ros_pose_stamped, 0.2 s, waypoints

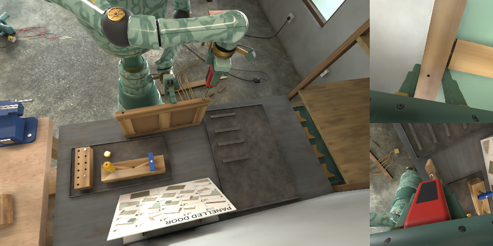R 492 78 413, 0 0 -100, 79 -61 0, 42. L 422 -37 234, 91 -43 0, 0 0 -100, 39. Base. Camera 743 -330 961, -27 34 -90, 62 78 11
right_pose: {position: {x: 0.4917, y: 0.0778, z: 0.4125}, orientation: {x: -0.898, y: -0.440, z: 0.001, w: 0.001}}
right_gripper: {position: 0.0418}
left_pose: {position: {x: 0.4222, y: -0.0375, z: 0.2341}, orientation: {x: -0.379, y: 0.599, z: -0.595, w: 0.379}}
left_gripper: {position: 0.0394}
base: {forward: 0.0000, left: 0.0000, turn_left: 0.000}

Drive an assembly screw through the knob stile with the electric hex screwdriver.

right_pose: {position: {x: 0.4923, y: 0.0787, z: 0.4052}, orientation: {x: -0.898, y: -0.440, z: 0.000, w: 0.001}}
right_gripper: {position: 0.0328}
left_pose: {position: {x: 0.4222, y: -0.0367, z: 0.2329}, orientation: {x: -0.382, y: 0.602, z: -0.591, w: 0.377}}
left_gripper: {position: 0.0294}
base: {forward: 0.0000, left: -0.0001, turn_left: 0.000}
